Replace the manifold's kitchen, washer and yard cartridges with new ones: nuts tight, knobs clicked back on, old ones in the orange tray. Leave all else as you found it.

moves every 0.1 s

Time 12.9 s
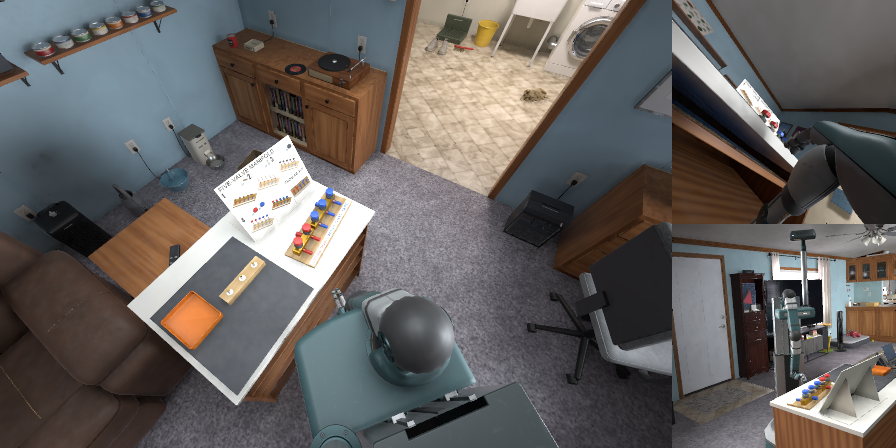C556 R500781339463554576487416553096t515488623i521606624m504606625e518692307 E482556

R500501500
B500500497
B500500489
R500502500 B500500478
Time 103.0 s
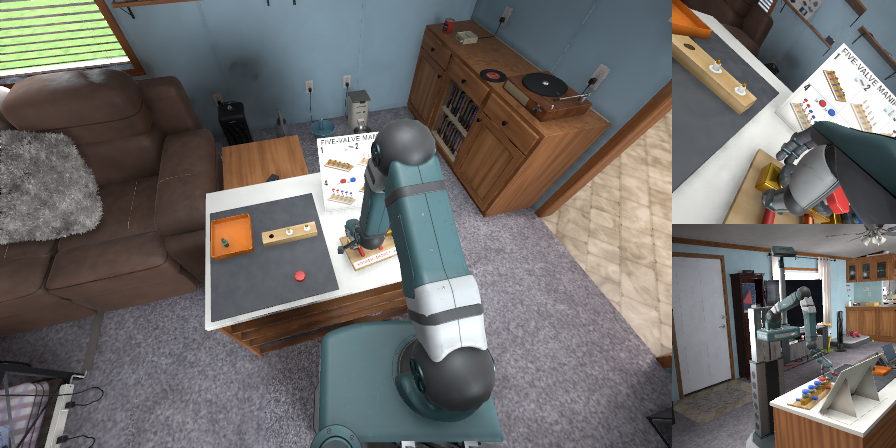C556 R515714376500600500479500598044t515518625i524575626m507580626e528575336 E500556

R528502504500507500500m500495499
R537502503499509500500m499492499
R529502506499507500500m499491498
R509502518i499492499m500497499
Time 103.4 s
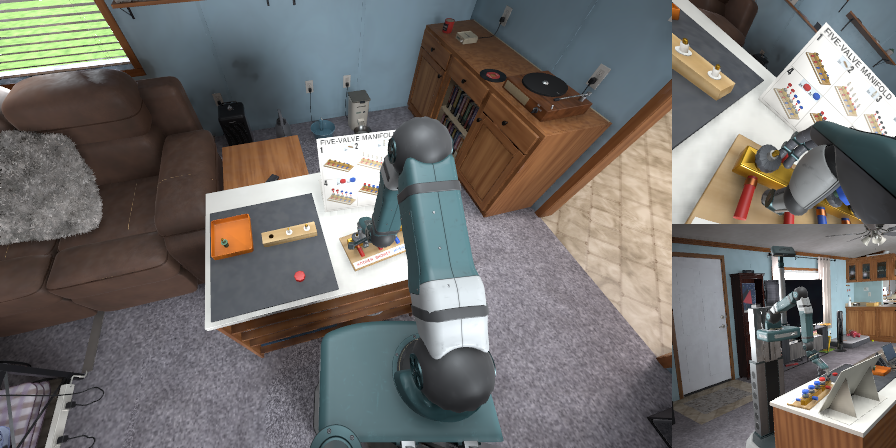C556 R525714379500600500489500599042t515518625i524577626m506573625e534575337 E500556

R491501521500498500500i499494499m500501500
R480501508500495499500i500499500
R475501497500493500500
R472501496500493500500
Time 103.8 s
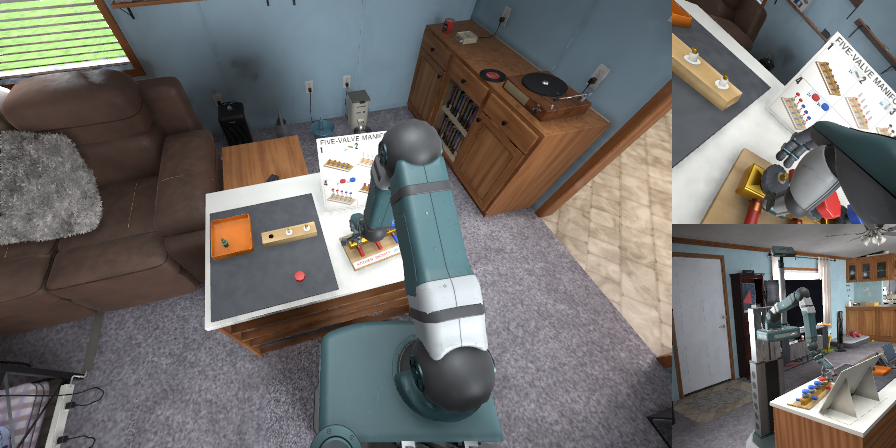C556 R517714382500600500481501598045t512515625i524575626m507575625e530576337 E500556

R476501492500495500500t504504500
R487501479500497501500t503505499
R503501477501500501500t501502500
R520501492501504500500
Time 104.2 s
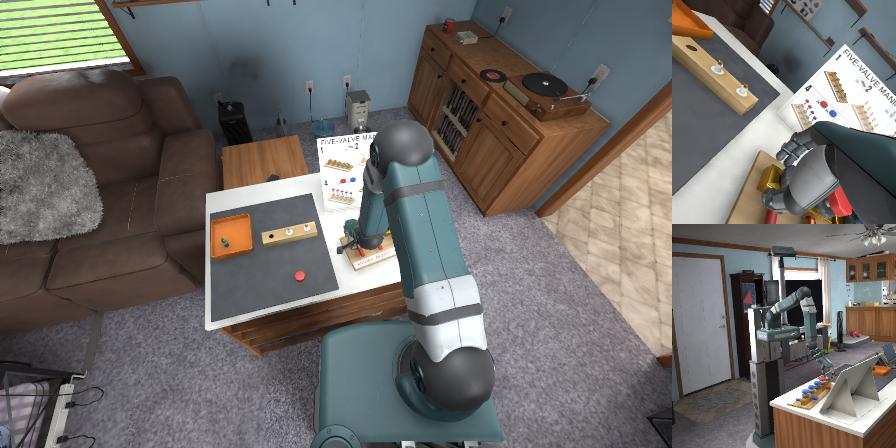C556 R514714376500600501479499598043t516519624i524575626m508579626e527575336 E500556

R531502504499507500500t500499500
R538503504499509500500
R530502507499507500500m498491499
R510502518i498492499
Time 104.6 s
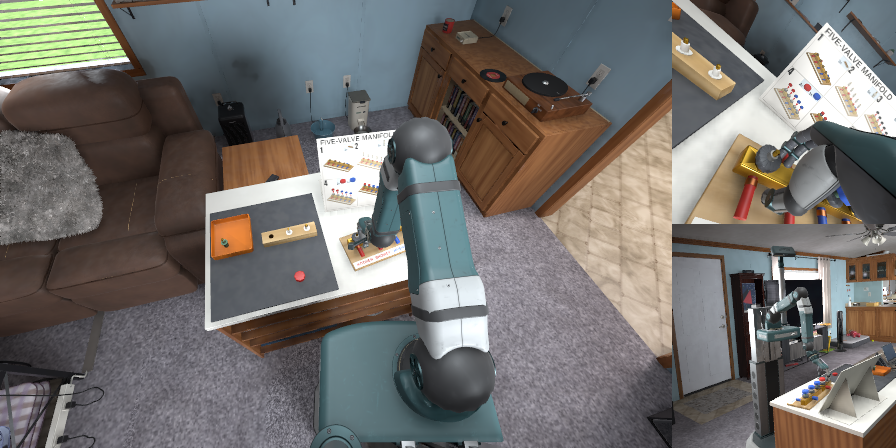C556 R525714379500600500488500599042t515519624i524577626m506575625e533575338 E500556

R491501521500499500500i499494499m500499500
R480501508500495500500i500499500m500501500
R475501497500494500500
R472500496501493500500m500501500
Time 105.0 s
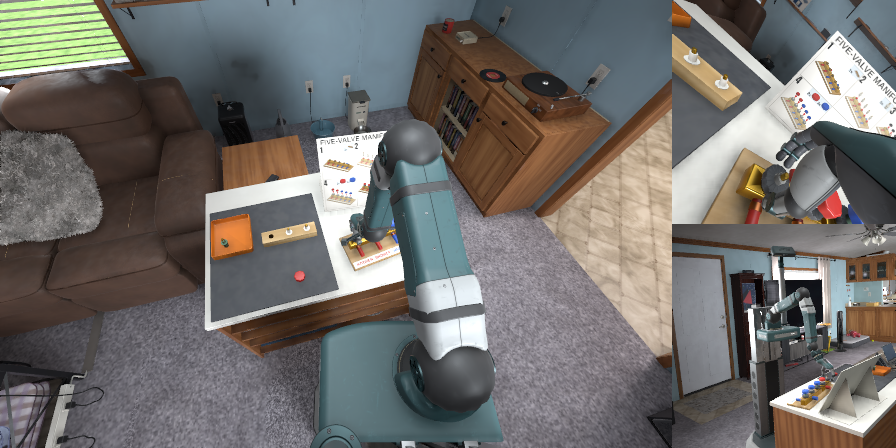C556 R517714382500600500482500598045t513515624i524575625m506575625e530576338 E500556

R476501492501494500500t504504500
R487502479500496500500t502504500
R504501478500500500500t500501500
R520500492500505500500
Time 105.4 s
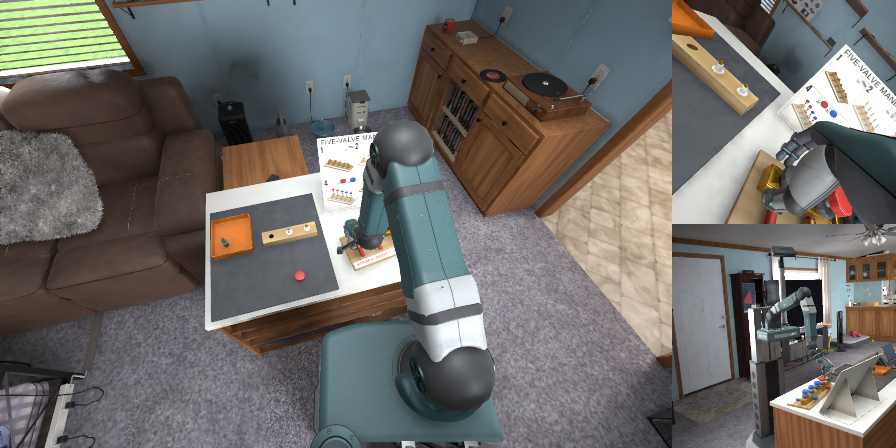C556 R515714376500600501478499598043t516519624i524575626m507579626e527575336 E500556

R530502504499508500500
R538503504499509500500m499493499
R530502506500507500500m499491498
R511502518500503500500i498493499m500496499
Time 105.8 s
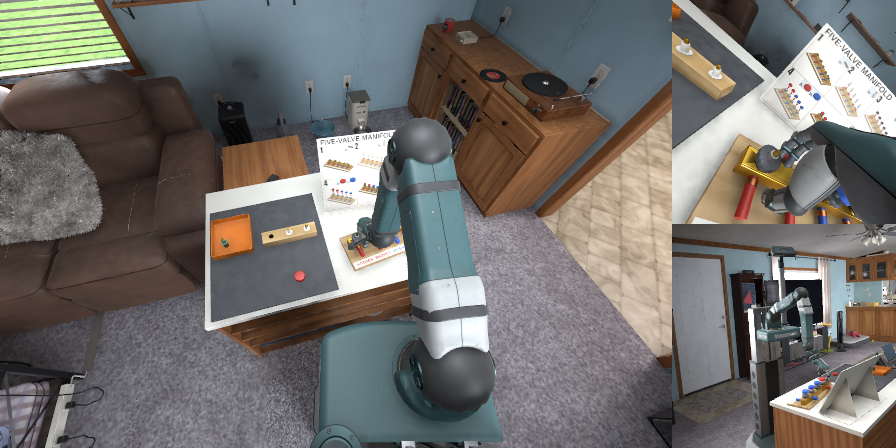C556 R525714379500600500488500599042t515518624i524577626m506574625e533575338 E500556

R491502521500499500500i499494499m500499500
R480501508500495500500i500499500m500502501
R475500497500494500500
R472500497500493500500i500501500m500501500
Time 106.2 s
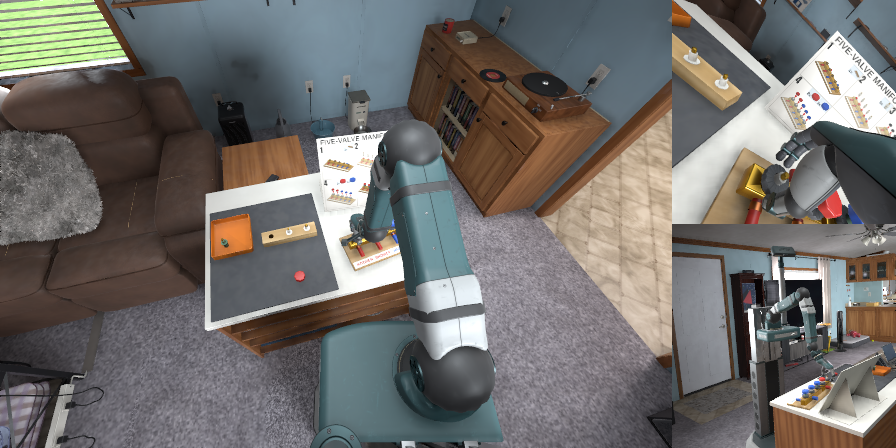C556 R517714382500600500482500598045t512515624i524575625m506575626e530576338 E500556

R476501492500494500500t504504500
R486501479500496500500t503505500
R503501478500500501500t501502500
R520501492500505501500
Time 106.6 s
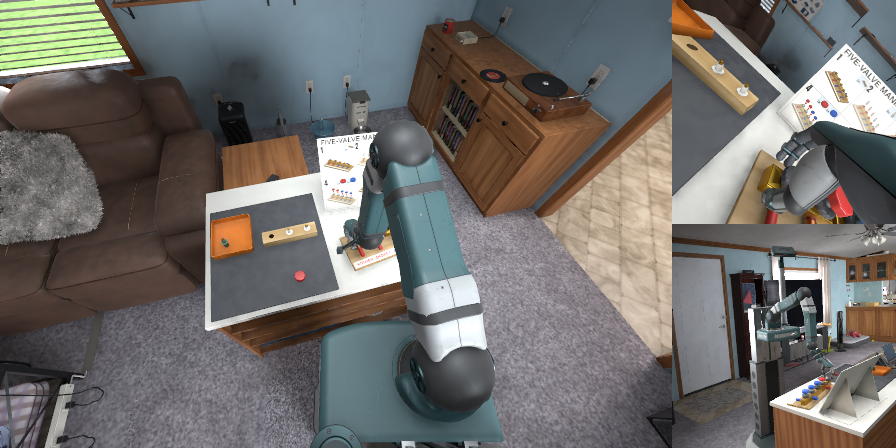C556 R514714376500600500479500598043t516519624i524575625m507578626e526575337 E500556

R531502504500508500500t499499500
R538503503499509500500
R533502499499507500500m499492499
R518501497i498492500
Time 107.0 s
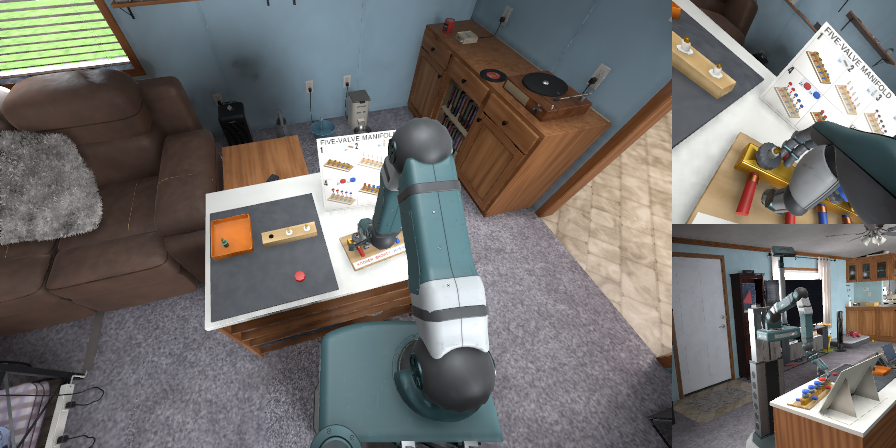C556 R526714377500600500489500599043t515518624i524578625m506575625e534575338 E500556

R506501499500501500500i499492500m500499500
Rm500501500
R501502500i500496500
R498501507500499500500
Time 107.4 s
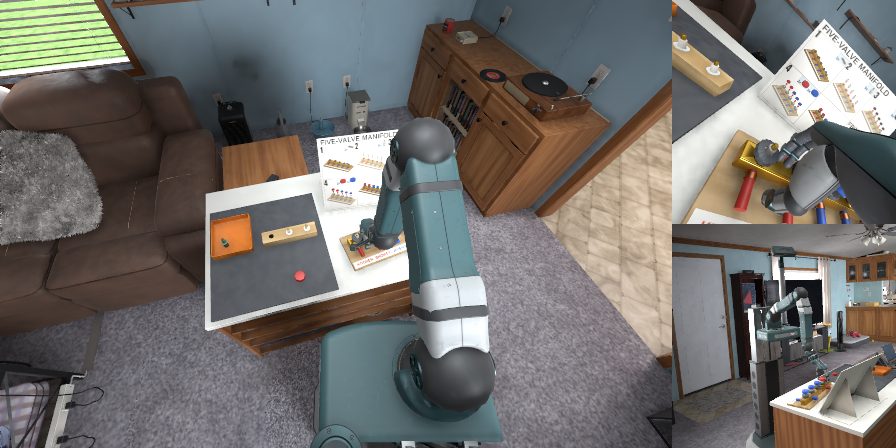C556 R527715377500600500490500599041t515518624i523574626m506575625e535575338 E500556

R492501521500498500500
R485501521500497500500i500500499
R478501507500495500500i500502500
R474501497500494500500i500503500
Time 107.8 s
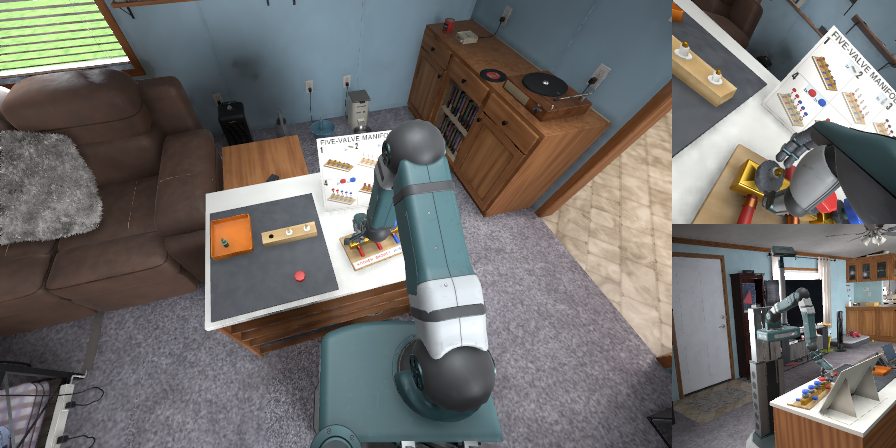C556 R520715382500600500484500599043t512516624i523573625m506575625e532576338 E500556

R471501497500494500500
R476501492500495500500t504504500
R487501479500496500500
R503501477501500500500
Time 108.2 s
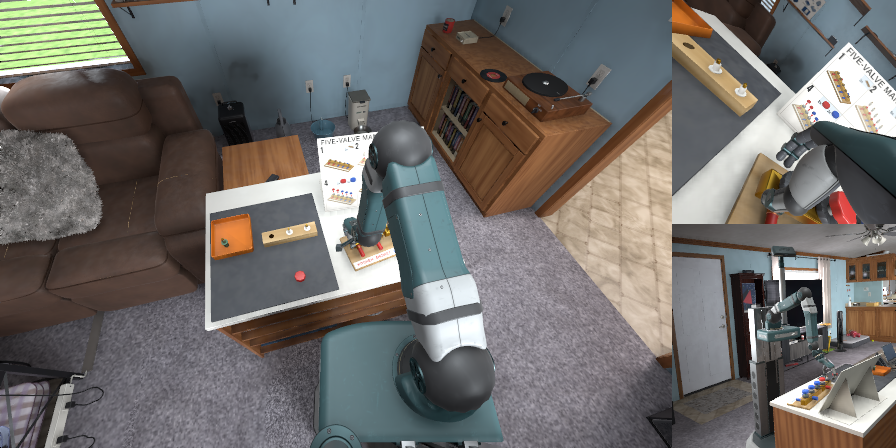C556 R513715376500600500477500597042t515518624i523575625m506575625e526576336 E500556

R520501492501504500500
R531502504500508500500t499500500
R538502504499510500500m498493499
R529502506499507500500i500497500m498492499
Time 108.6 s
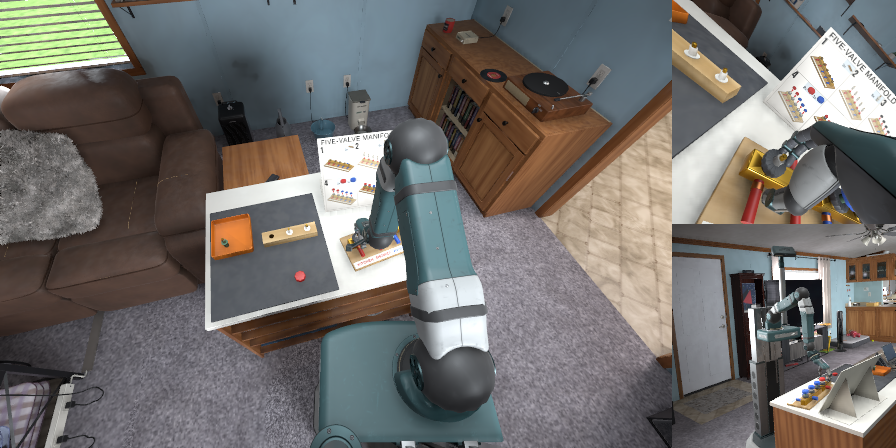C556 R524715377500600500488500599045t515519624i524581626m506576625e532576337 E500556

R510502518i499492500
R491502521500498500500i500495499m501500500
R480501508500495500500i500499500m501501500
R475500497500494500500i500501500
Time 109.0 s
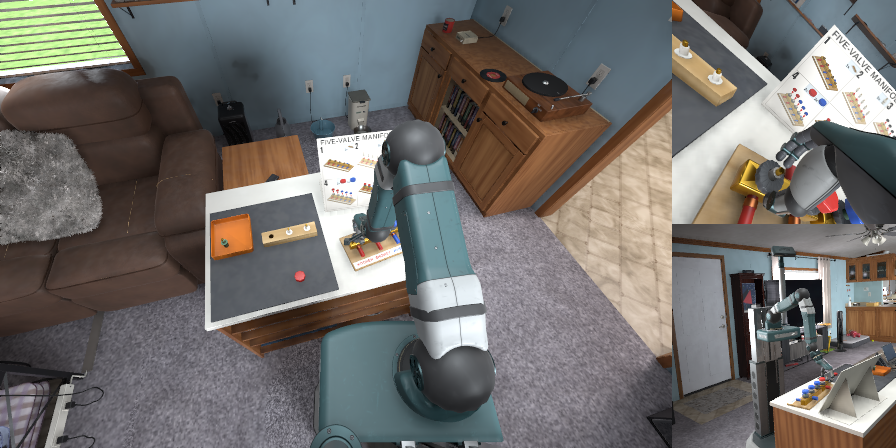C556 R520715382500600500484500599043t511516624i524574625m507575625e532577338 E500556

R472500497500494500500t503501500
R476501492500494500500t505503500
R486501479500496500500t504505500
R503501478500500501500t501502500
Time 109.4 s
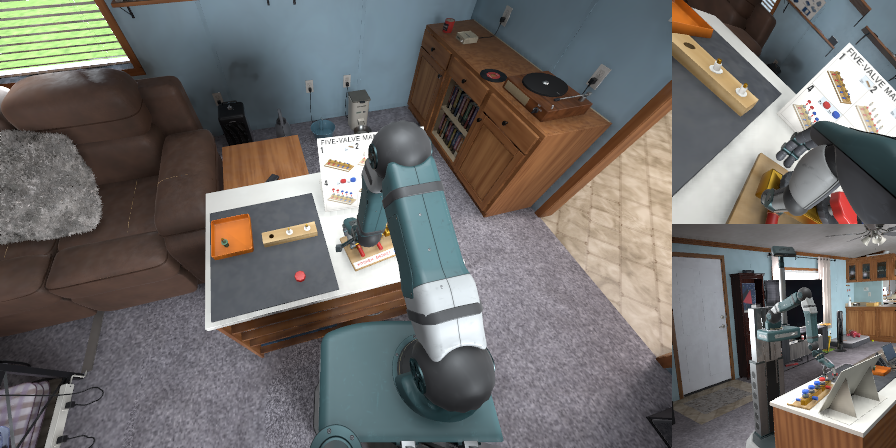C556 R513715376500600500477501597042t516518625i524575626m507575625e526576336 E500556

R520501493500505501500
R531502504500508500500t499500500
R538503503500509500500m498494499
R529502506500507500500m498492499
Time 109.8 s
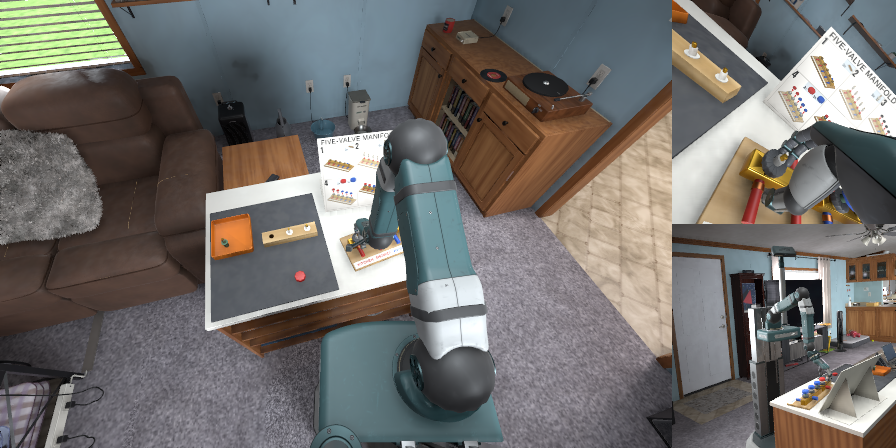C556 R524715377500600500488499599045t515519625i525581626m506576625e532576337 E500556

R510501518499502500500i498492499m499497499
R491501521499498499500
R480502508500495499500i500499500m500501500
R475501497501494500500
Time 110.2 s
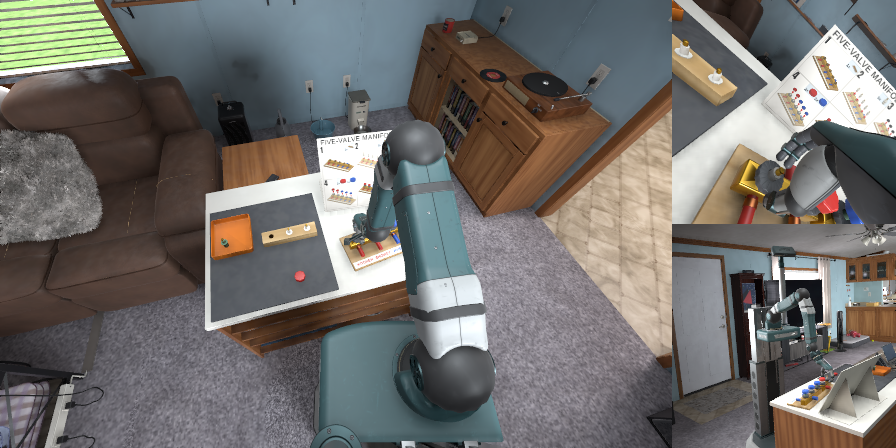C556 R520715382500600500484500599043t512516624i523575625m506575625e532577338 E500556

R472500496501494500500t503501500
R476501492500495500500t505504500
R486502479500496500500
R503501478500500500500t501501500
